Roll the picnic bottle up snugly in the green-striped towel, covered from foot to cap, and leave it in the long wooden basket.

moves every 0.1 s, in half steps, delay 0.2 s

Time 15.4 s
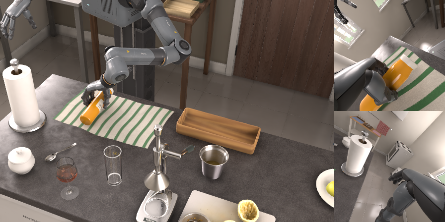C539 R354718648500600500431500427096t517487622i529606623m506607625r482607621e321694736 L435773602497599490589498455042t518483623i526425625m506424624r485424621e517741655

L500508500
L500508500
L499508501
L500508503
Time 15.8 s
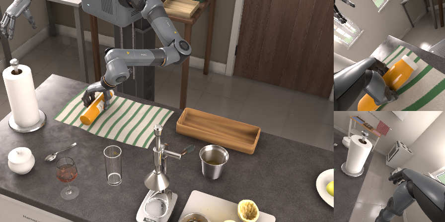C539 R354718648500600500431500427096t517487622i529606623m506607625r482607621e321694736 L435775602497599490589498454042t518483623i526425625m506424624r485424621e517741655

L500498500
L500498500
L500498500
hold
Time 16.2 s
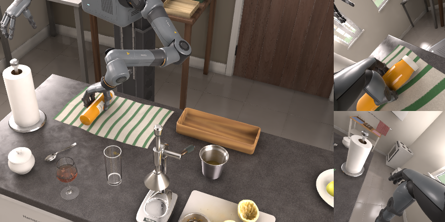C539 R354718648500600500431500427096t517487622i529606623m506607625r482607621e321694736 L435776602497599490589498454042t517483623i526425625m506424624r485424621e517742656

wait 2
L499500501t501470492i499517496m500509498r500504499
Lt500487498i500507499m500504499r500502500
Lt500501500i500499500m500499500r500499500
Lr500499500
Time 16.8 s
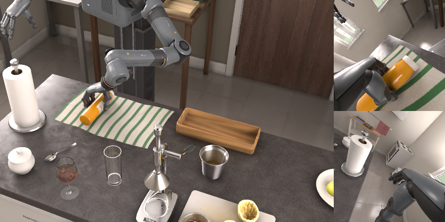C539 R354718648500600500431500427096t517487622i529606623m506607625r482607621e321694736 L435776602497599490589498454042t517483623i526425625m506424624r485424621e517742656

Lt500501500i500498500m500498500r500498500
Lt500501500i500498500m500498500r500497500
Lt500504500i500495500m500495500r500495500
Lt500508500i501493500m500493500r499493500
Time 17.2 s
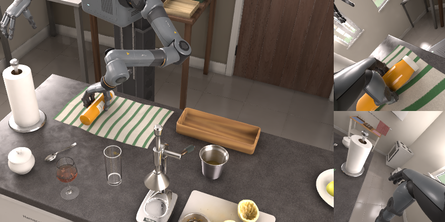C539 R354718648500600500431500427096t517487622i529606623m506607625r482607621e321694736 L435776602497599490589498454047t517486623i526423625m506422624r485422621e517742655

Lt500506500i500495500m500495500r500495500
Lt500502500m500498500
hold
hold
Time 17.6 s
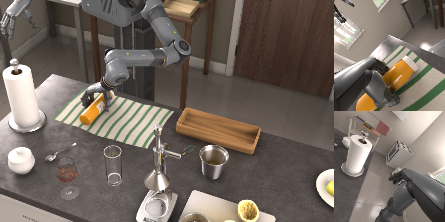C539 R354718648500600500431500427096t517487622i529606623m506607625r482607621e321694736 L435776602497599490589498454060t517492624i527416625m506416624r484416621e517742655

L500486500503498500500t500499500
L497468500504496498500
L494444500508492497500
L489430503514490496500t500497500i500503500m500503500r500503500
L469442510513492498500t500495500i500505500m500505500r500505500
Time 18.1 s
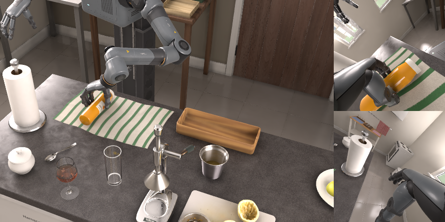C539 R354718648500600500431500427096t517487622i529606623m506607625r482607621e321694736 L435772602498600492590498456059t517491624i527416625m506416624r484416621e516741654

L447464514507494498500t500495500m500505500
L429490522t500495500i500505500m500505500r500505500
L424508526t500496500m500504500r500504500
L438530522m500501500
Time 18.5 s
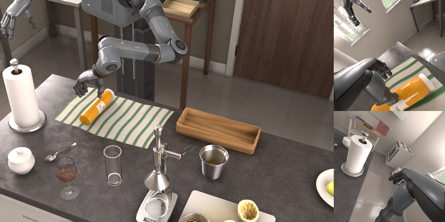C539 R354718648500600500431500427096t517487622i529606623m506607625r482607621e321694736 L427761605500600499592500461050t517487624i526421625m506421624r484420621e512737649

L455546514t500489499i500506499m500503500
L471558512t500499500i500501500m500501500
L479560508t500493499i500504499m500503499
L486548506t500504500i500498500m500499500
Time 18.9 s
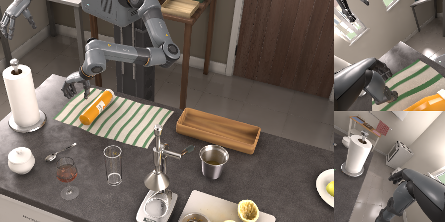C539 R354718648500600500431500427096t517487622i529606623m506607625r482607621e321694736 L414768609500600500592499461038t517479623i526426624m506424624r485423621e505741647

L490530505
L496514502
L500506503
hold
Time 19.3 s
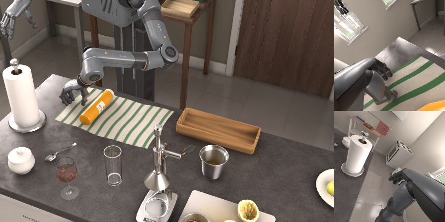C539 R354718648500600500431500427096t517487622i529606623m506607625r482607621e321694736 L412777610500600500592500461040t517481623i526425624m506424624r485423621e503744649

L500500500
hold
L500502500i500499501
L500504500
hold
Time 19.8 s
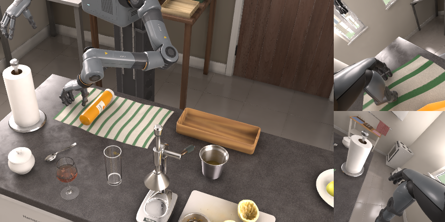C539 R354718648500600500431500427096t517487622i529606623m506607625r482607621e321694736 L412778610500600500592500461042t517482623i526425624m506424624r485423621e503745649

L500506500i500498500
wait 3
Lt500498500i500501500m500502500r500503500
L503506500501500499500t500497500m500501500r501506500
L505506497t500489499i500506500m500503500
L508506497t500497500i500504500m500504500
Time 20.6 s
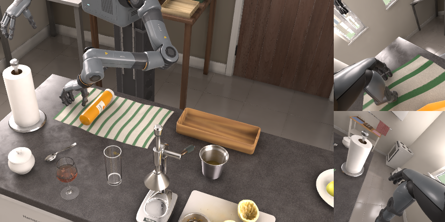C539 R354718648500600500431500427096t517487622i529606623m506607625r482607621e321694736 L412778610499600500592500461041t517482623i526425624m506424624r485424621e503745649

L508506497t500497500i500504500m500504500r500504500
L508506497t500499501i500504500m500504500
L508506497m500504500r500505500
L508506497t500497500i500504500m500504500r500504500
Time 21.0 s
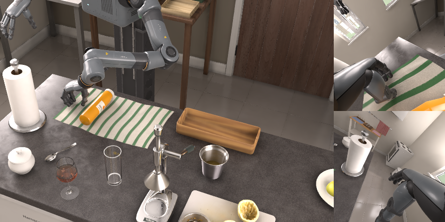C539 R354718648500600500431500427096t517487622i529606623m506607625r482607621e321694736 L412778610499600500592501461032t517476623i526428624m506428624r485430621e503744649

L511506497t500496500i500504500m500504500r500505500
L511506497i500504500m500504500r500505500
L510506495t500495500i499506500m500504500r500505500
L510508495i500504500m500504500r500505500
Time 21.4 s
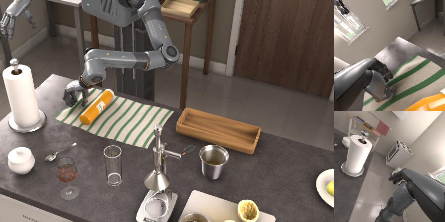C539 R354718648500600500431500427096t517487622i529606623m506607625r482607621e321694736 L414778609499600500592501461024t517473623i525432624m506433624r486435621e504744649

L510506495t500497500i500504500m500504500r500505500
L508506497t500497500i500504500m500504500r500505500
L508508497t500497500m500504500r500505500
Lt500497500i500504500m500504500r500505500
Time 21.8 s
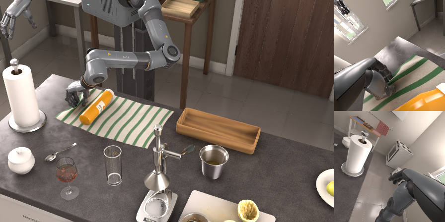C539 R354718648500600500431500427096t517487622i529606623m506607625r482607621e321694736 L415778609499600500592501461014t517468623i525438624m506438624r486441621e505744650

Lt499497500i500504500m500504500r500505500
L503506500t500497500m500504500r500505500
Lt500496500i500503500m500504500r500505500
Lt500496500i500503500m500504500
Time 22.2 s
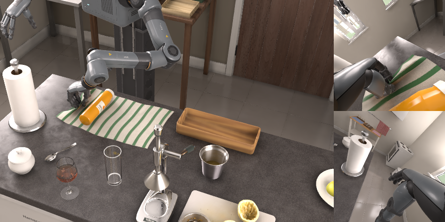C539 R354718648500600500431500427096t517487622i529606623m506607625r482607621e321694736 L416778608500600500592500461005t517464623i524443624m506443624r487447621e505744650

Lt500496500i500503500m500504500
Lt500495500i500504500m500504500
Lt500495500i500504500m500505500
Lt500493500i500505500m500505500
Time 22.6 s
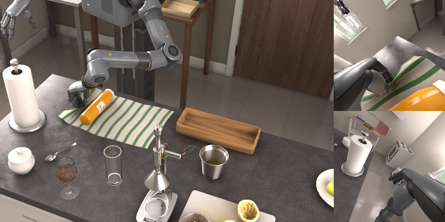C539 R354718648500600500431500427096t517487622i529606623m506607625r482607621e321694736 L416778608500600500592500461000t517462624i524446624m506447624r487452621e506744650

Lt500498499i499506499m500503499
Lt501484495i499508497m500505498
Lt503470487i499517493m500510495
Lt506458479i498523489m500513493
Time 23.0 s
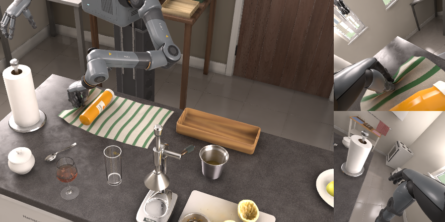C539 R354718648500600500431500427096t517487622i529606623m506607625r482607621e321694736 L416777608500600500592500461000t517462625i524447626m506449626r487452621e505744650

hold
hold
L501494499
L504486498
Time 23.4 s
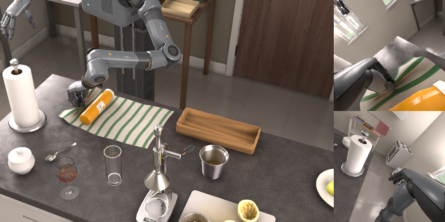C539 R354718648500600500431500427096t517487622i529606623m506607625r482607621e321694736 L416777608500600500592500461000t516461625i524448625m506449625r487452621e505744650

L504468498
L504454498
L504458498
L504472501
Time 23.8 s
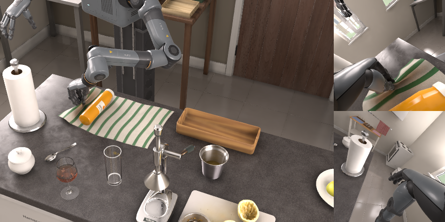C539 R354718648500600500431500427096t517487622i529606623m506607625r482607621e321694736 L417773608500600500592500461000t516460625i524448625m506449625r487452621e506743649

L503486500
hold
hold
hold
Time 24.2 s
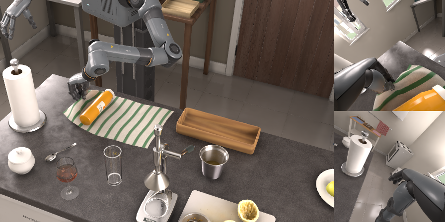C539 R354718648500600500431500427096t517487622i529606623m506607625r482607621e321694736 L418768608500600500592500461000t516460625i524448625m506449625r487452621e506741648

L499500501
L500496500
L504490498
L517480493
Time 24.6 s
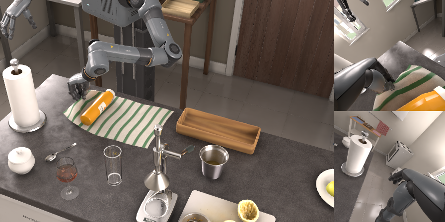C539 R354718648500600500431500427096t517487622i529606623m506607625r482607621e321694736 L418768608500600500592500461000t516460625i524448625m506449625r487452621e506741648

L529470488
L542464483
L550468480
L555478477
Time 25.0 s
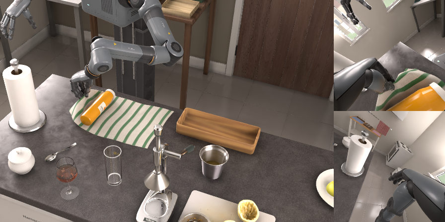C539 R354718648500600500431500427096t517487622i529606623m506607625r482607621e321694736 L422763606500600500592500461000t516460625i524448625m506449625r487452621e508739647

L559492475
L561504474
L562512475
L559516475
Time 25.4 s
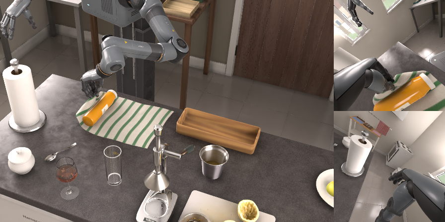C539 R354718648500600500431500427096t517487622i529606623m506607625r482607621e321694736 L434759601500600500592500461000t516460625i524448625m506449625r487452621e513736649

L559516475
L558518477
L558520477
L557520476
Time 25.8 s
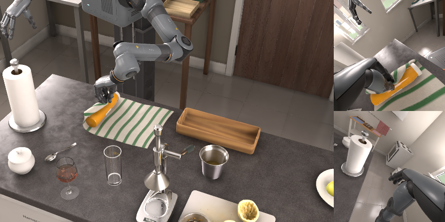C539 R354718648500600500431500427096t517487622i529606623m506607625r482607621e321694736 L447762595500600500592500461000t516460625i524448625m506449625r487452621e518735652

L555520477
L551524479
L547528480
L543530482
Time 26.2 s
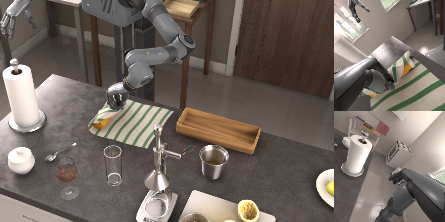C539 R354718648500600500431500427096t517487622i529606623m506607625r482607621e321694736 L460767590500600500592500461000t516460625i524448625m506449625r487452621e520734654

L539528484
L530522487t505464482i498519491m500510494r500498500
L519514493t503485493i500502498m500497498r499489501
L510508498t501511499i501486500m500483499r498479501
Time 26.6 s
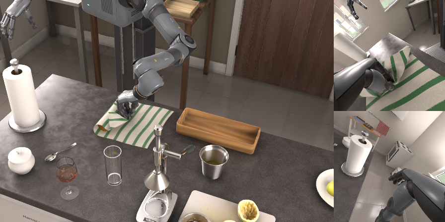C539 R354718648500600500431500427096t517487622i529606623m506607625r482607621e321694736 L469773586500600500592500461000t516460625i524448625m506449625r487452621e521734654

Lt501521499i502481500m500479499r498475501
L500500500t501524500i502481500m500480500r499484499
Lt500514500i501488499m500485500
L497494500t500504500i500496499m500490500
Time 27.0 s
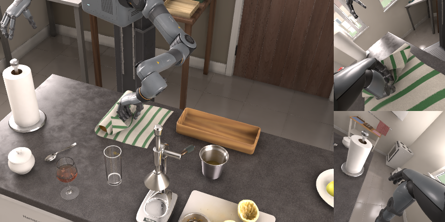C539 R354718648500600500431500427096t517487622i529606623m506607625r482607621e321694736 L471775586500600500592500461022t517472624i525434625m506433624r485430622e521735655

L497484500
L500470500m500498500
L500458500500498500500m500504500
L495452503500496503500m500506500
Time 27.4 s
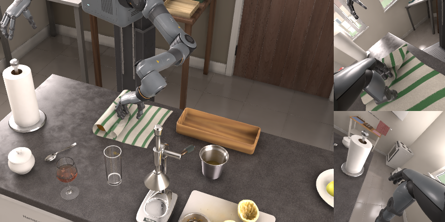C539 R354718648500600500431500427096t517487622i529606623m506607625r482607621e321694736 L470772586500600500592500461040t517480624i526427624m506421624r485427621e522734654

L489450506502492507500
L482454508505486512500m500503501
L477460511505480518500
L477470511504480517500
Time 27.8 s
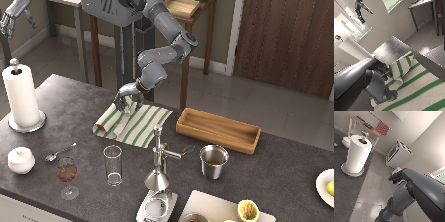C539 R354718648500600500431500427096t517487622i529606623m506607625r482607621e321694736 L469762586497600501594504466037t517480624i526427624m506426624r485427621e523732654

L482480508503486511500
L490488505503492508500
L496496502
hold
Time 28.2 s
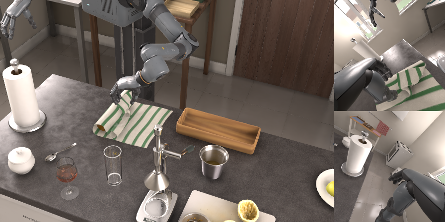C539 R354718648500600500431500427096t517487622i529606623m506607625r482607621e321694736 L464756588486599503596514478037t517480624i526427624m506427625r485427621e524734657

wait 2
Lt504498500i500496501m500499500
Lt529484498i502481500m500488502r500495501
Lt548463486i505452489m500465503r498479501
Lt548445469i506443477m500436488r496458496
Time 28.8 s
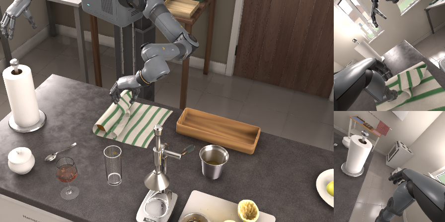C539 R354718648500600500431500427096t517487622i529606623m506607625r482607621e321694736 L464756589485599503596515478037t518480624i526426625m506427625r485427621e524735657

Lt521437457i505454475m500436477r495445483
Lt495450463i502478485m500460478r496456481
Lt486471479i501491492m500484487
Li501496495m500495494r499490492
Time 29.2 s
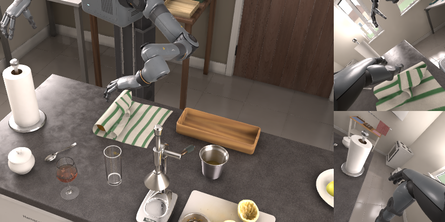C539 R354718648500600500431500427096t517487622i529606623m506607625r482607621e321694736 L464756589485599503596515478044t575428596i532368607m506366618r481386618e524735657

Lt493495498m500495495r499493492
L496504502500498500500t495497498
L489512506500494503500t497498499i500499499
L478526515502490510500t497499499m500499499
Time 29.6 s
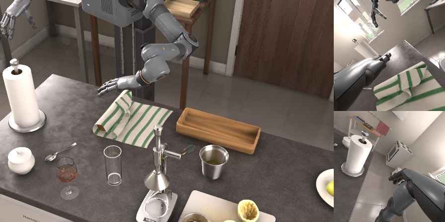C539 R354718648500600500431500427096t517487622i529606623m506607625r482607621e321694736 L464756588485599503596515478029t561399575i533359598m506349603r479360601e524735657

L467540525505484515500t497499500m500499498
L458550529505480518500t499500500
L454556531504478520500t501500500e503548554
L452558532505476521500m500498498e500546557
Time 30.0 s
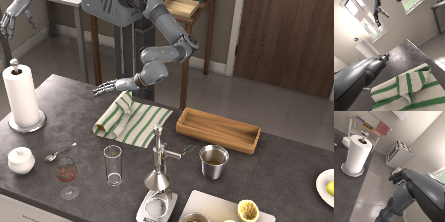C539 R354718648500600500431500427096t517487622i529606623m506607625r482607621e321694736 L459761591479598504597522486028t557397574i533357597m506346601r478356597e525740662

L454558531505478521500m500499498
L462554525504482517500m500498498
L474550517502486510500t501500500
L485538511500492506500m500500499
